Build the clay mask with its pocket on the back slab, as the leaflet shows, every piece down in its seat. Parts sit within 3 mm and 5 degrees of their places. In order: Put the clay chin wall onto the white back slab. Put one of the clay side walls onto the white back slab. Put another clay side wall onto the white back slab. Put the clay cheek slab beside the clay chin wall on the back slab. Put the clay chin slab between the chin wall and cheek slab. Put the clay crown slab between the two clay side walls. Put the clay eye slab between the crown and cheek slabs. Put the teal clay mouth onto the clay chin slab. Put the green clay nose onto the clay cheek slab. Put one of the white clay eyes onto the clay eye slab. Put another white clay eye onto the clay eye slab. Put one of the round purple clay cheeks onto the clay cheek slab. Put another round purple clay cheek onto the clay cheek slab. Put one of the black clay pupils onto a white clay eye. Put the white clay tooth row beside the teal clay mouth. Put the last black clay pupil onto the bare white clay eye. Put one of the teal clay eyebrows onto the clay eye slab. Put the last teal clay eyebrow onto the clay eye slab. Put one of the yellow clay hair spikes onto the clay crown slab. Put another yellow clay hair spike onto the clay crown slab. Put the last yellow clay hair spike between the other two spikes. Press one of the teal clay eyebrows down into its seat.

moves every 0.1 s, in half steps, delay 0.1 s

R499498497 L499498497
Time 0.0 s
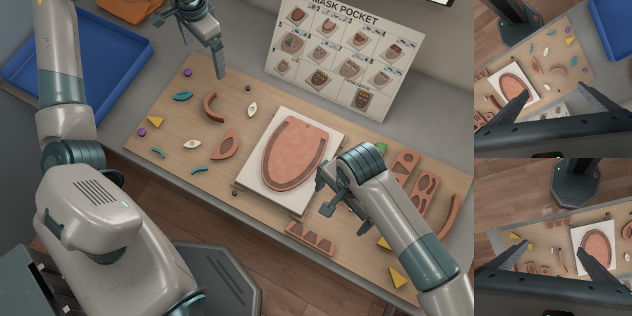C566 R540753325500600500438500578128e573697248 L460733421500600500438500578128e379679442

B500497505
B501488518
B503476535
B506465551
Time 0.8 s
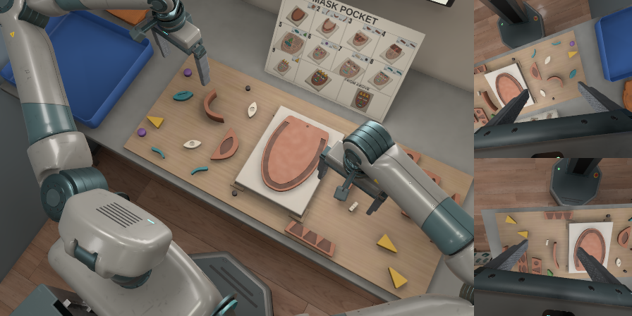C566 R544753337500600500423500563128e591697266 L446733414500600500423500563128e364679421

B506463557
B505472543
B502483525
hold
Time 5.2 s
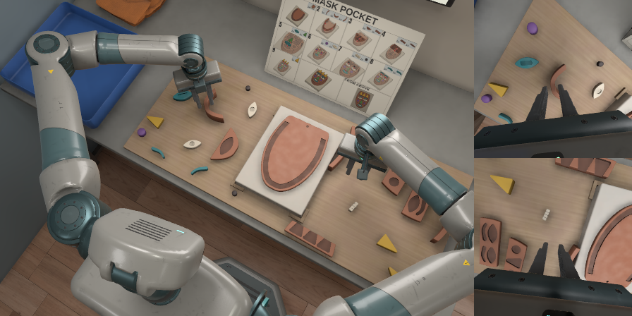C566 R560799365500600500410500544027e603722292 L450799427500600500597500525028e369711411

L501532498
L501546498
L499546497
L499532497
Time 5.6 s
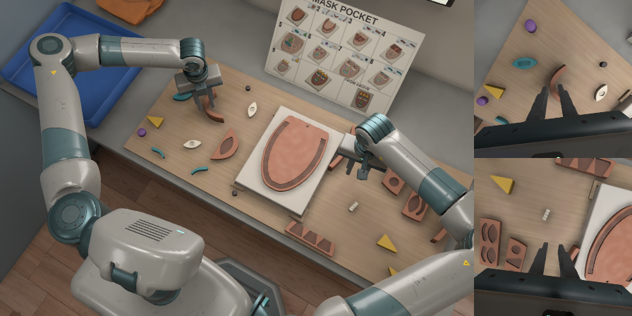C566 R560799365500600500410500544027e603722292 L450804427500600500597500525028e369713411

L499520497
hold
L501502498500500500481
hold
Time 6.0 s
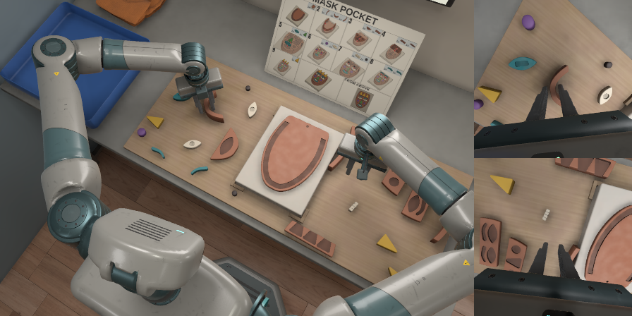C566 R560799365500600500410500544027e603722292 L450808427500600500597500525027e370715411

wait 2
L501496498
R497494508 L501488496
R497492522500502500496 L502476494e508486503
R491488550500506500500 L510454484500496500500e507476505
R487486574500510500496 L522438467500490500500e513470505
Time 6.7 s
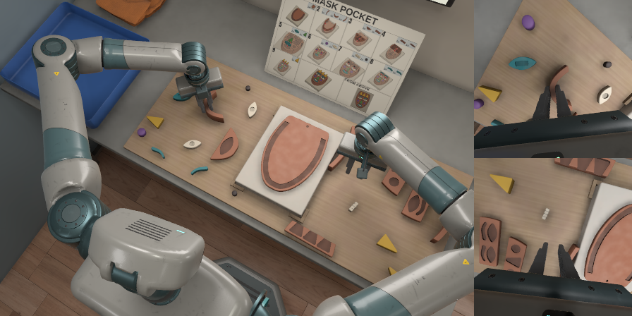C566 R560799366500600500410500544023e603722293 L450807427500600500597500525014e370715411

R485490592500514500500 L548432434500480500500e535470510
R484498596500514500500 L572436402500470500500e564470516
R486508578 L589448376500462500500
R492510554500508500500 L597458366499458502500
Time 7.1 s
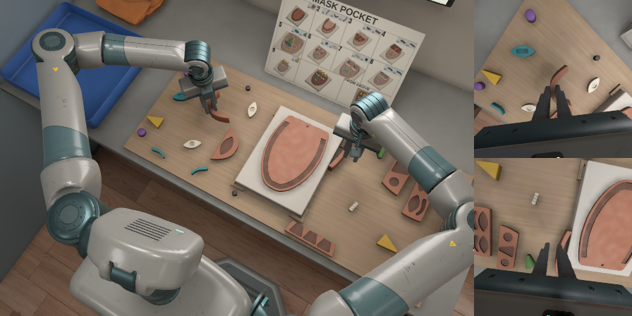C566 R558797380500600499413500550019e597722304 L457797419500600500594500534014e374710412

R497506527503504499500 L601468361499456502500
R499504510 L602476359498454499500
L602486359498454499500e645496508
L602492359498454499500e647498502
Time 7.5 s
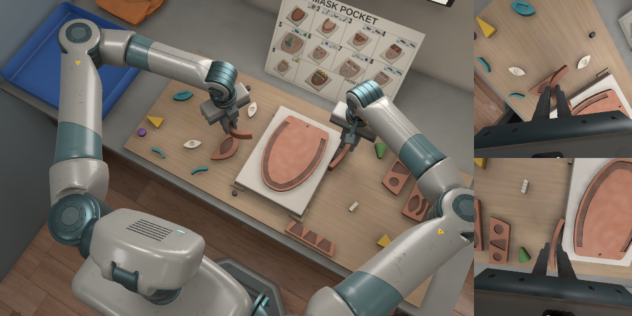C566 R557799387500600500415500553019e593723310 L473791397499600501583500556014e392707415

L603498360498454499500e661502492
L600500363498456499500e661508482
L593502373501460498500
L578506390501464498500
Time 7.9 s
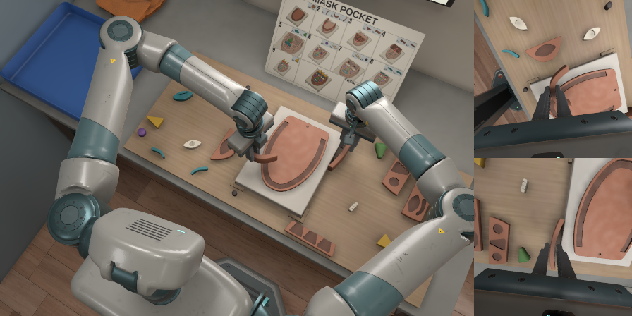C566 R557799387500600500415500553019e593722310 L490791375499600500566501575014e417706415

L558508418501474498500
L538510445498482499500
L518508472
L506504487
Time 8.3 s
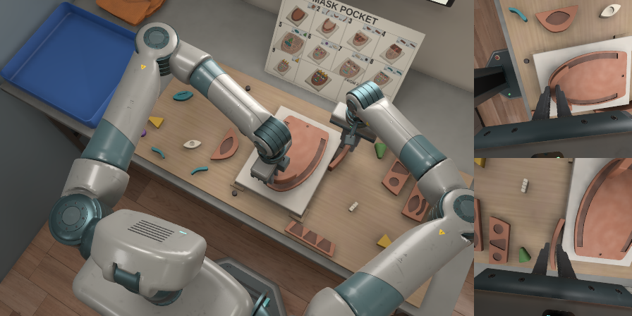C566 R557799387500600500415500553019e593723310 L501792360499600500552500585014e436708411

L499500496501498498500
hold
hold
hold
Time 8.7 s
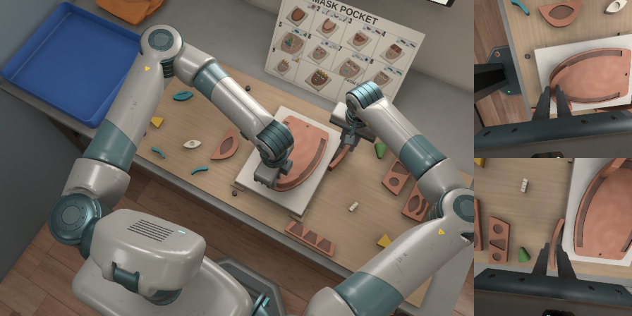C566 R557799387500600500415500553019e593723310 L502793358500600500551500586014e437709410

R498510499 L499508502
R496524499500502500500 L499516504500502500500
R496534499 L499522504
R497536497 L499520504
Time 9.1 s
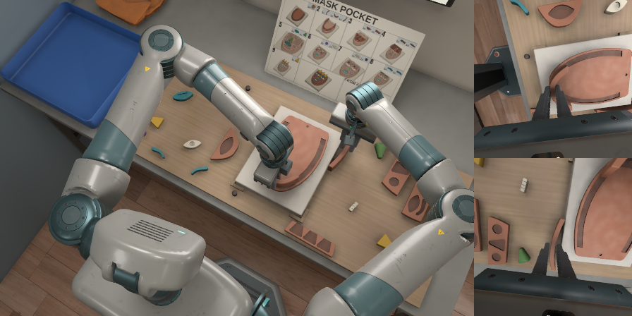C566 R557801387500600500415500553019e593724310 L502794359500600500551500586014e437710410

R499532497 L499518502
R499526497 L498514499
R498516499 L499512497
R498510499 L499510497
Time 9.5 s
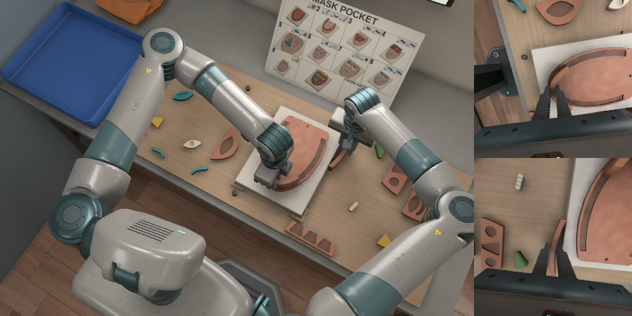C566 R556806387500600500415500553019e592727310 L502798359500600500551500586014e437713410

hold
hold
hold
hold
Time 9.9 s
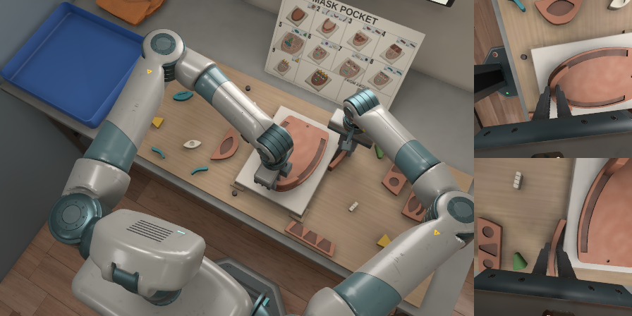C566 R556808387500600500415500553019e592728310 L502799359500600500551500586014e437713410

L498498499
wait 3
R499496497500500500489 L499500497500500500510
L499500497500500500505
L499502497
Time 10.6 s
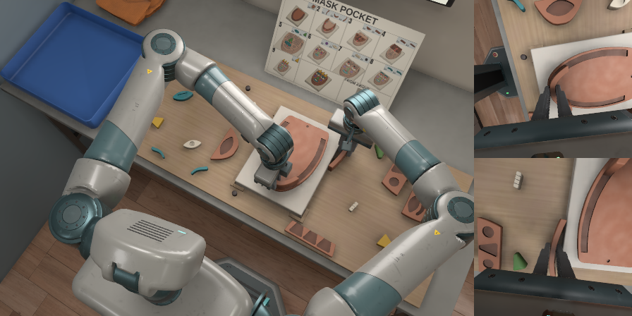C566 R556808387500600500415500553013e592728310 L502799359500600500551500586022e437713410

R498498499
R498494499 L498498499
R498484499500500500494 L496490499
R498464499 L496476499
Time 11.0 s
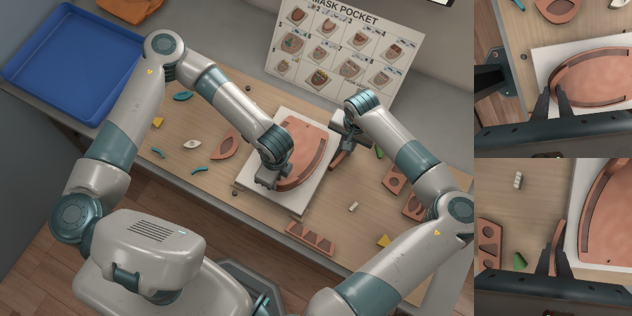C566 R557808387500600500415500553013e592728310 L502799359500600500551500586019e437714410

R496438499500504500500 L496456501500498500500
R487418500500518500500 L484442509500488500500
R470412502500546500500 L457434534500466500500
R449424506500574500500 L422444560500442500500
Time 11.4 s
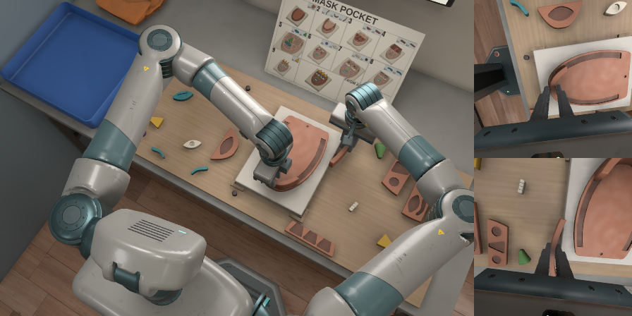C566 R556799387500600500418500557013e593724310 L501792360500600500548500588019e436710411

R438448508498592499500 L391464587500420500500
R433472511498602499500 L374490600500408500503e328492527
R431488510500604500500 L368510607500402500500e321504516
R432494508500606500500 L369520605500400500500e323512504
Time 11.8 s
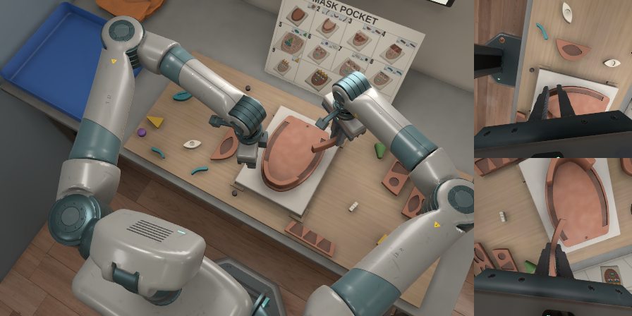C566 R547791388500600499456501590013e590720314 L485787374500600500507500600022e416706415

R434498507502606501500 L369524603499400502500e327518493
R434498507502606501500 L369526603499400502504e331522482
R434500507502606501500 L372526602499402502500e340524472
R434498507500606500500 L380524596502408501500e359522466
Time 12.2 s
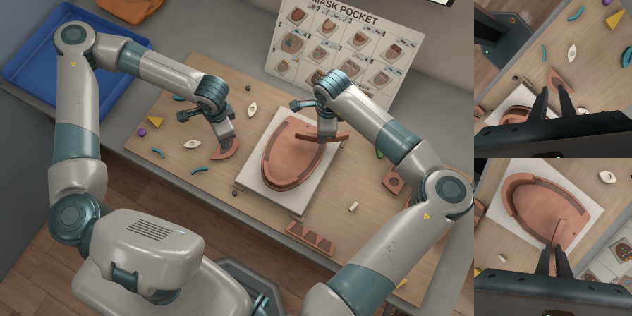C566 R536790390500600500515500599013e585721320 L463791391500600499452501588026e386708415

R434500507500606500500 L395522582502420501500e385512466
R434500507500606500500 L416518564502436501500e415510471
R436500507502606501500 L442510546502456501500
R436500507502606501500 L463506527501472503503
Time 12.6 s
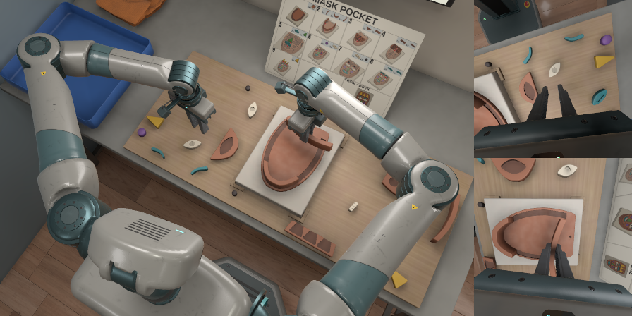C566 R525791391500600500568500573013e580722325 L447795405501600500419501559026e365711409

R437500506502606501500
R436498507500606500500
R436498507500606500500 L500498500500498500500
R436498507500604500500 L501498498
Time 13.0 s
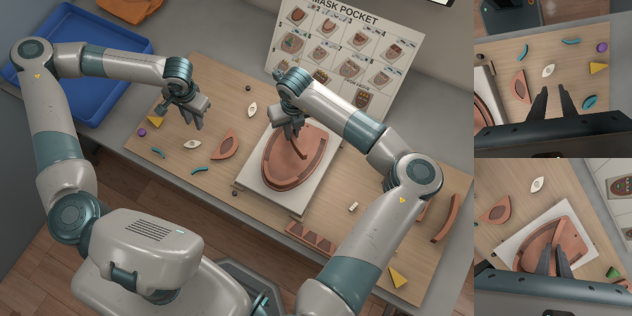C566 R514791393500600500597500523013e574724330 L443796407500600500414500551029e360711407

R439500506502598501500
R447504505502586501500
R461510501500566500500
R475512500500544500500
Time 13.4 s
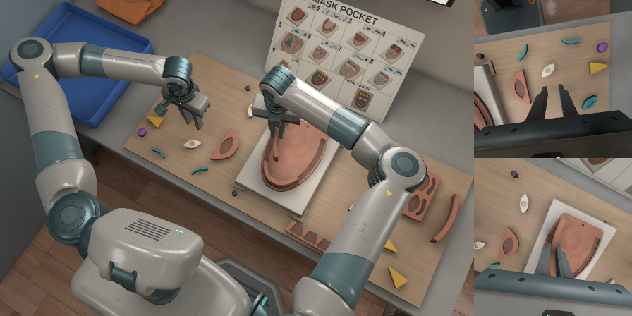C566 R505792394500600500595500469013e567726335 L443796408500600500414500551029e360711407

R487508500500524500500
hold
R499498497
hold
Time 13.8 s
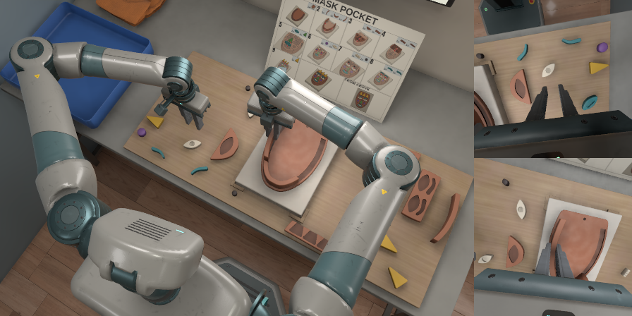C566 R502793395500600500590500456013e564728337 L443796408500600500414500551029e360711407

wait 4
R501496496
hold
hold
hold
R502506494500502500500
R501516492500504500500
R501522492
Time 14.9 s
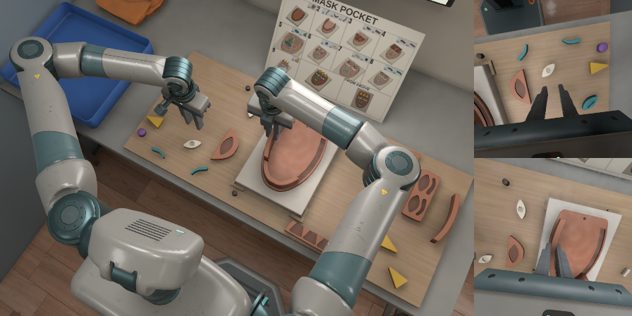C566 R502793395500600500590500456013e565728337 L443796408500600500414500551029e360711407

R500520494
R501516496
R501514498
R501512498
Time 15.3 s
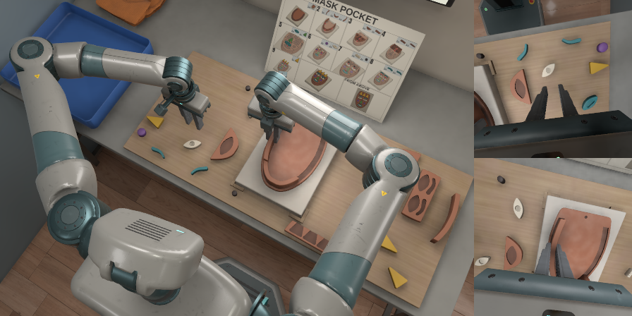C566 R502797394500600500589500454013e565730336 L443796408500600500414500551029e360711407

R501510498
hold
hold
hold
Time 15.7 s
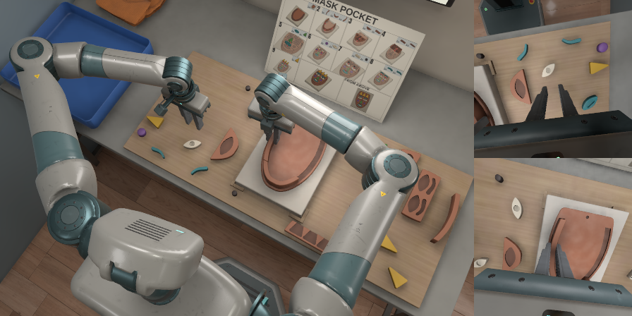C566 R502799394500600500589500454013e565732336 L443796407500600500414500551029e360711407

R501500496500500500510
R501500496500500500505
hold
hold
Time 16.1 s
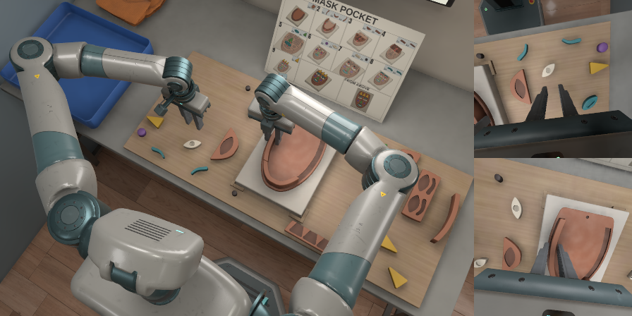C566 R502799394500600500589500454018e565732336 L443796408500600500414500551029e360711407

R501492498
R501484498
R501468498
R504448495
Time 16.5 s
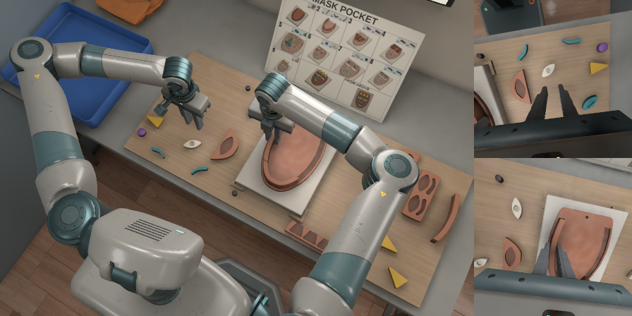C566 R503798394500600500589500454018e565731336 L443796407500600500414500551029e360711407

R527438484
R567436464500502500500e559458463
R609452442
R637474429500504500500
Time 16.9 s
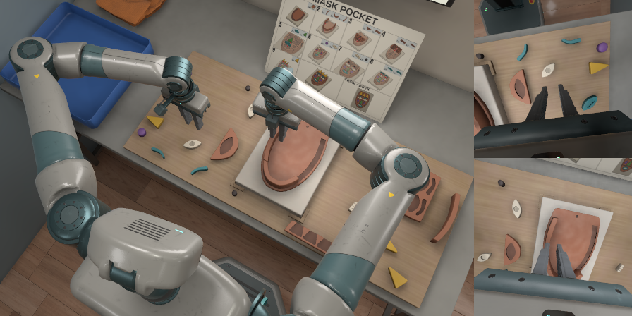C566 R508789391500600500589500454018e568726334 L443796408500600500414500551029e360711407

R648496420500504500503
R651508419
R651512419
R651514417498502499500
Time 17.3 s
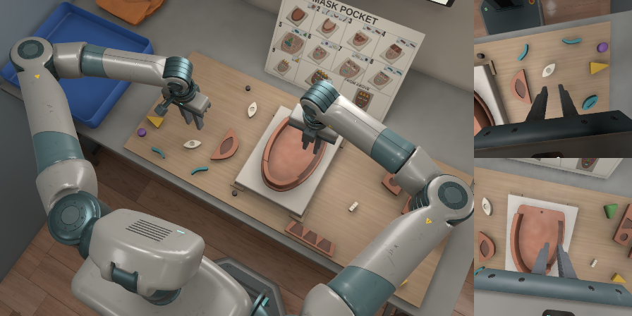C566 R532788379500600501588500452021e587724318 L443796407500600500414500551029e360711407

R651514417498504499504
R653514418
R653512420500504500500
R653514420500504500500
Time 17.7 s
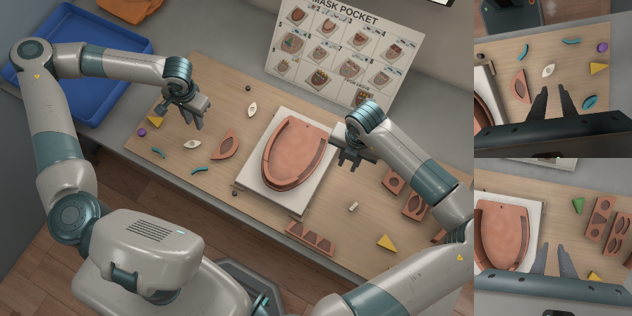C566 R557790366500600500587500451025e601725297 L443796407500600500414500551029e360711407

R651514419e546490374
R651514419498504499500e537488382
R651512419498504499503
R651512419
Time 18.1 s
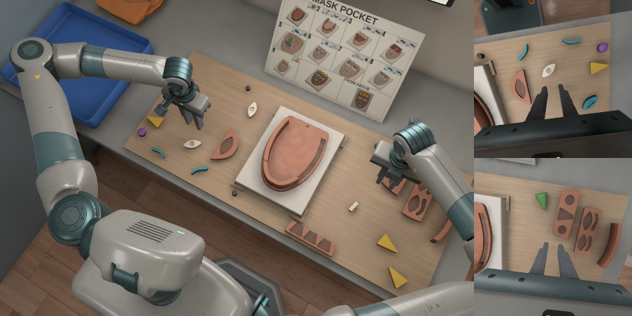C566 R582793354500600500586500449026e609724275 L443796407500600500414500551029e360712407

R651514419500504500500
R650514421
R640514426501504498500
R622512434
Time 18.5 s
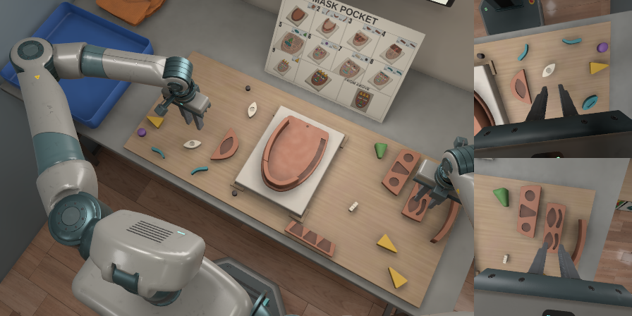C566 R606795341499600500585501447028e612724257 L443796407500600500414500551029e360712407

R594514448
R565516465
R537514479
R517508489
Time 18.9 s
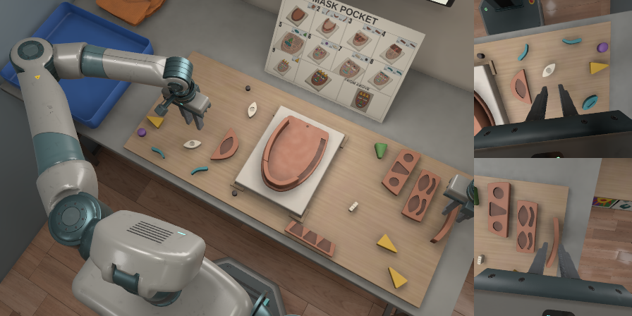C566 R622798333499600500585500447028e613724248 L444796407500600500414500551029e360712407

hold
hold
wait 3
R497498501
hold
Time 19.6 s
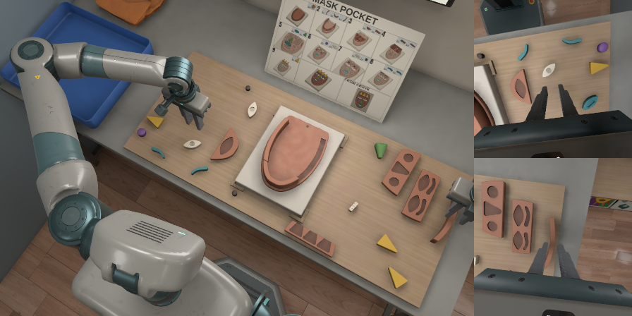C566 R623799332500600500584500446028e613724247 L444796407500600500414500551029e360712407

hold
hold
R496516501500502500500
R494532500
R494546500
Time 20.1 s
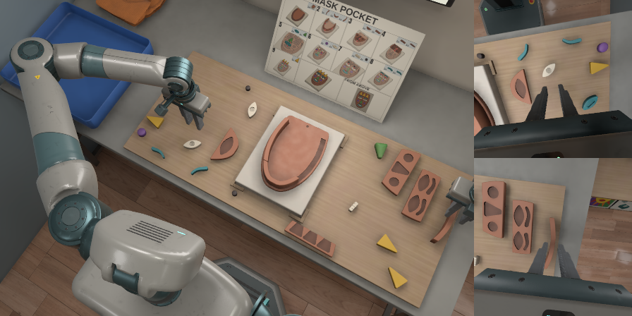C566 R623799332500600500584500446028e613724248 L444796407500600500414500551029e360712407

R496544499e499510510
R498532499e499508510
R498518499
hold
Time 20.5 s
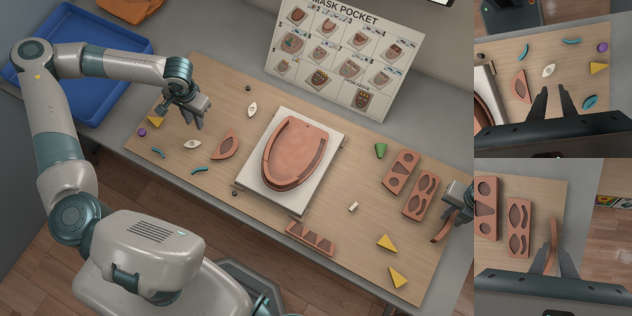C566 R623807332500600500584500446028e612726249 L444796407500600500414500551029e360711407

R498500499500500500480
hold
hold
hold
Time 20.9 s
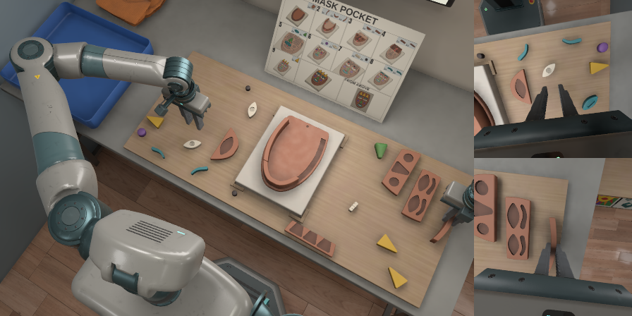C566 R622808332500600499584500446013e612727249 L443796407500600500414500551029e360711407

hold
R498486499500500500495
R494472500
R473448512
R445432523
R408432545
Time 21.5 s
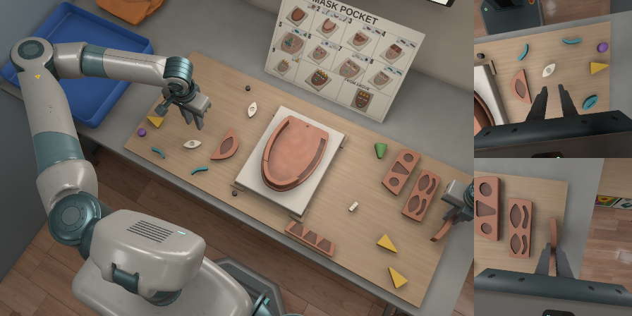C566 R622805333500600500584500446013e612725249 L444796407500600500414500551029e360711407

R378444559500500500500
R358462569e495496583
R347472574500502500500e490500596
R345476574e485504605
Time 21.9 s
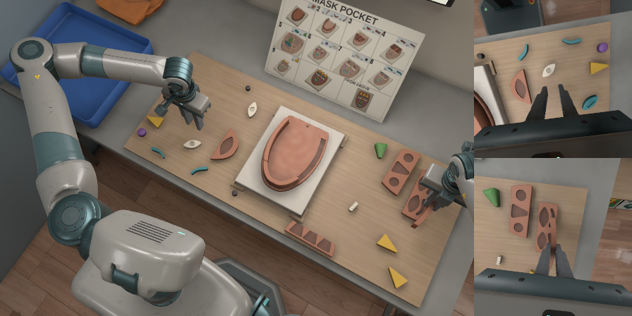C566 R605795341500600500584500446013e612724257 L443796407500600500414500551029e360711407

R345478575e478506613
R345478574e470506623
R345480575e465500625
R345480574
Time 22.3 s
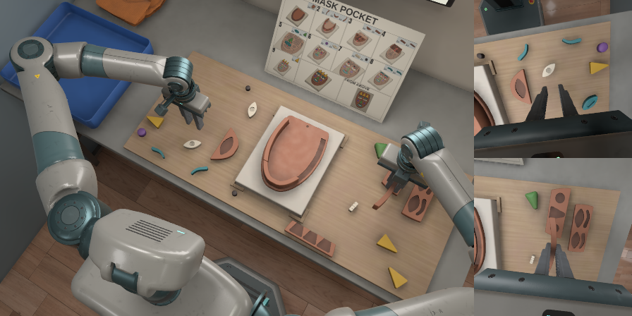C566 R580792354501600500583499445013e609724274 L443796407500600500414500551029e360711407

R345478574502502501500
R345478574
R348482572
R361496566
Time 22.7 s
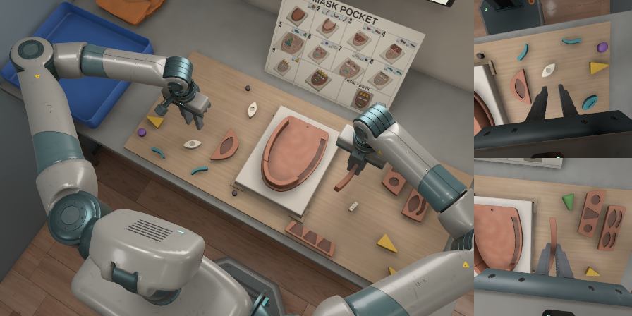C566 R555789366501600500583499444013e602724295 L443796407500600500414500551029e360711407

R381512556
R420526536
R457530519
R486522504
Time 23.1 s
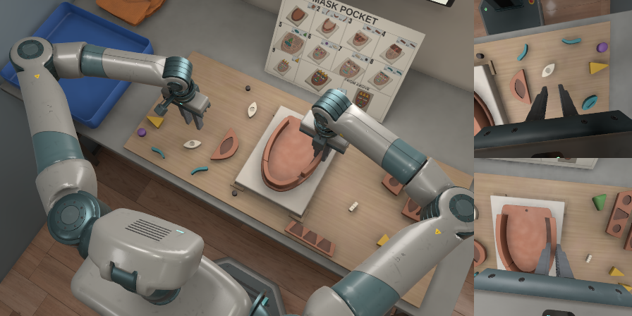C566 R534790376501600500583499444013e590726313 L443796408500600500414500551029e360711407

hold
hold
hold
hold
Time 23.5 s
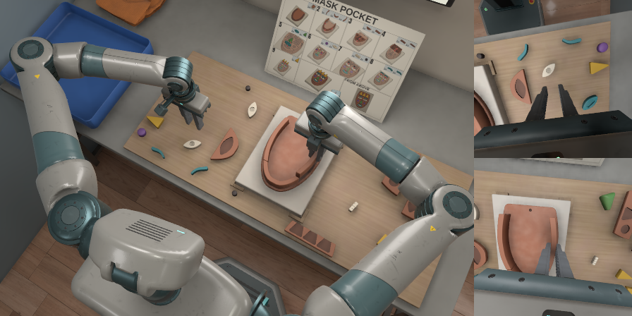C566 R532793377500600500583500444013e589728314 L443796407500600500414500551029e360711407

hold
hold
R503498497
hold
hold
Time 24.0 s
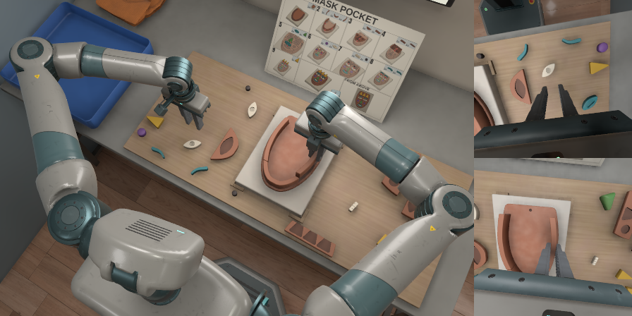C566 R532793377500600500583500444013e589728314 L443796407500600500414500551029e360711407

hold
R499506496
R499514496
R499520496499498502500
R499520496
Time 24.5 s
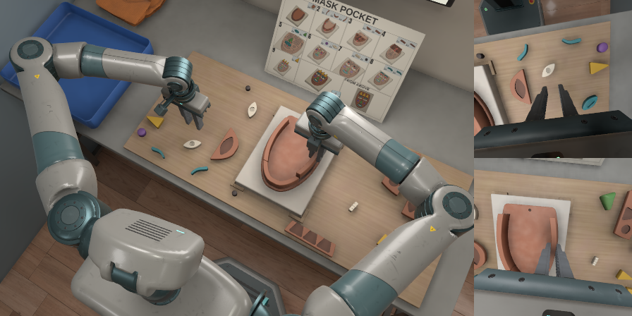C566 R533794377500600500583500444013e589729313 L443796407500600500414500551029e360711407

R499516496
R499514496500500500500
R501510498
R501510498
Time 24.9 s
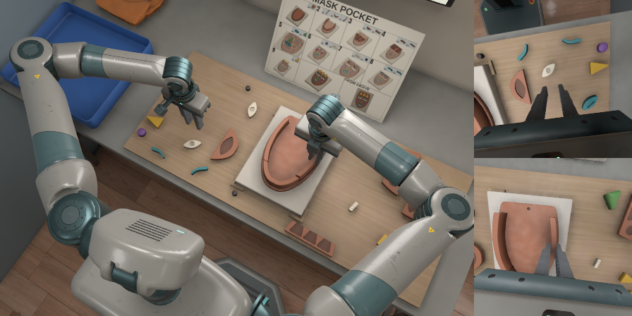C566 R532798377499600500583500445013e589731313 L443796408500600500414500551029e360711407

hold
hold
hold
R501502498500500500510
R501500498500500500505
